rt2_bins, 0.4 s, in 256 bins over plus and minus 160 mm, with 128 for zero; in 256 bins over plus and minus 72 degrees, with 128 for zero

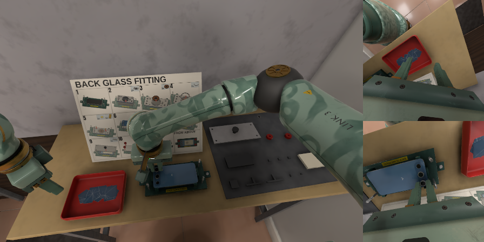R 390 47 52, -1 0 -100, 1 100 0, 14. L 346 317 128, -1 0 -100, 71 71 -1, 56. Base. Head -7 49. Camera 153 -9 547, 66 -8 -75, -12 -99 0

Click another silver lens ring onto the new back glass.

0 128 128 124 128 128 128 229 128 128 128 128 128 128 124 128 128 128 128 128
